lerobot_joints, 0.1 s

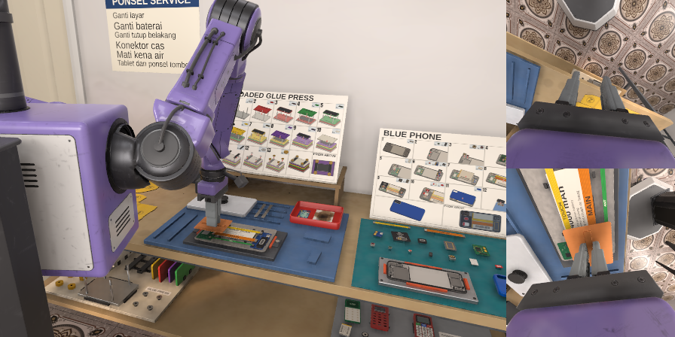R joints 148 20 2 126 132 31 127, 400 -274 67, 0 1 -100, -96 29 0, 11. L joints 113 37 70 132 75 88 -115, 327 72 141, 0 0 -100, 0 100 0, 40. Torso joints 772. Camera -515 -399 527, 95 2 -32, 2 -100 1
{"right_j1.pos": 148.0, "right_j2.pos": 19.9, "right_j3.pos": 1.8, "right_j4.pos": 126.0, "right_j5.pos": 131.7, "right_j6.pos": 31.0, "right_j7.pos": 127.0, "right_grip.pos": 11, "left_j1.pos": 113.3, "left_j2.pos": 36.6, "left_j3.pos": 70.3, "left_j4.pos": 132.2, "left_j5.pos": 75.0, "left_j6.pos": 87.6, "left_j7.pos": -114.7, "left_grip.pos": 43, "t1.pos": 772.3}

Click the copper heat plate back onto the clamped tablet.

{"right_j1.pos": 149.8, "right_j2.pos": 25.0, "right_j3.pos": -6.2, "right_j4.pos": 125.1, "right_j5.pos": 129.7, "right_j6.pos": 30.9, "right_j7.pos": 119.9, "right_grip.pos": 0, "left_j1.pos": 113.4, "left_j2.pos": 36.5, "left_j3.pos": 70.2, "left_j4.pos": 132.1, "left_j5.pos": 75.0, "left_j6.pos": 87.7, "left_j7.pos": -114.7, "left_grip.pos": 43, "t1.pos": 772.2}
